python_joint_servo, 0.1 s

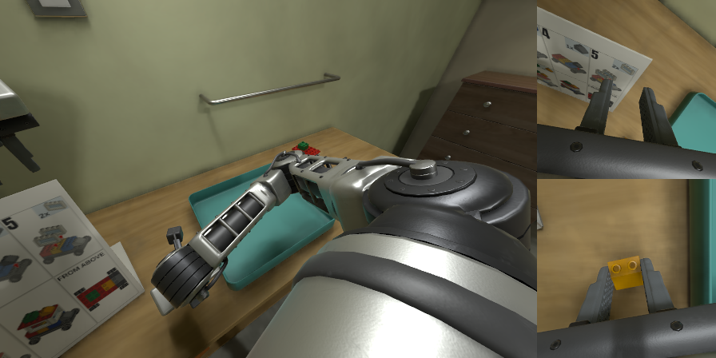R joints 58 32 -93 128 -146 96 102, 343 -84 780, 40 -4 -92, -12 -99 0, 30. L joints 104 11 -79 80 -102 101 75, 522 13 1078, 39 6 -92, 14 -99 0, 30. Torso joints 361. Base. Head -50 40. Camera 95 -65 1243, 49 -58 -64, -76 -64 0
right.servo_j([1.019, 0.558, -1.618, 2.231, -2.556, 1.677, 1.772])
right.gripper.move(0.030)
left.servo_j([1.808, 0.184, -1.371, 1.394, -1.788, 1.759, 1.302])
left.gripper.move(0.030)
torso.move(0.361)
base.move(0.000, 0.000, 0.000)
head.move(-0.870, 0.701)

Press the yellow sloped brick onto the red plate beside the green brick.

right.servo_j([1.066, 0.615, -1.557, 2.305, -2.474, 1.716, 1.748])
right.gripper.move(0.000)
